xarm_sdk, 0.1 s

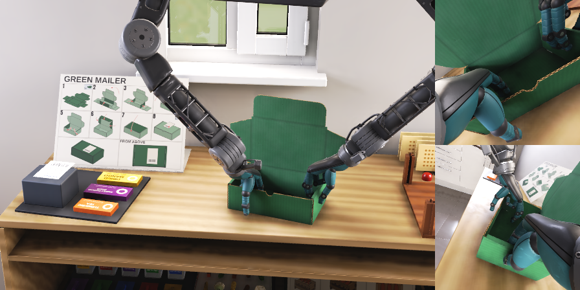R -43 -159 53, -16 9 -98, 15 99 7, 3, tips 8 37 123, 17 54 124, 7 56 123, -10 43 54. L -67 14 20, -4 -11 -99, -100 8 3, 73, tips 14 -2 124, 24 -91 126, 6 -91 125, -10 -40 66. Base. Camera -1631 -410 867, 88 30 -38, 32 -95 1
right.set_servo_cartesian([-42.7, -159.3, 53.4, 176.1, -9.7, 172.2])
right.set_gripper_position(27)
right.move_thumb(8.4, 36.9, 123.4)
right.move_index(17.1, 54.3, 124.3)
right.move_middle(6.8, 55.7, 123.2)
right.move_ring(-10.1, 43.1, 53.7)
left.set_servo_cartesian([-67.1, 14.1, 19.6, 178.2, -6.6, -94.1])
left.set_gripper_position(651)
left.move_thumb(14.5, -2.4, 124.2)
left.move_index(23.6, -90.6, 125.7)
left.move_middle(6.3, -91.2, 124.8)
left.move_ring(-9.9, -40.1, 66.0)
base.move(0.0, 0.0, 0.0)

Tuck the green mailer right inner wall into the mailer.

right.set_servo_cartesian([-37.8, -163.6, 42.6, 177.2, -12.6, 171.1])
right.set_gripper_position(0)
right.move_thumb(19.8, 73.9, 104.3)
right.move_index(19.2, 37.2, 116.2)
right.move_middle(4.8, 45.2, 117.4)
right.move_ring(-10.0, 42.9, 55.9)
left.set_servo_cartesian([-66.6, 14.9, 7.5, 175.5, -7.1, -94.3])
left.set_gripper_position(708)
left.move_thumb(14.4, -2.5, 124.4)
left.move_middle(8.4, -103.6, 127.8)
left.move_ring(-9.9, -40.1, 66.1)
base.move(0.1, -0.2, 0.0)
